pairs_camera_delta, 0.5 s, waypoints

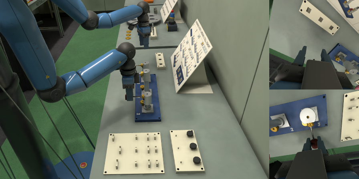R -21 30 1019, 5 82 57, -2 57 -82, 24. L 59 -275 1378, 5 82 57, 37 51 -78, 52. Base. Camera 707, -5 -82 -57

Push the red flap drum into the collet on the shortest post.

R: position x=+20 y=-1 z=-1 grip=-24 | L: position x=+0 y=+0 z=+0 | base forward=+0 left=+0 turn_left=+0.0
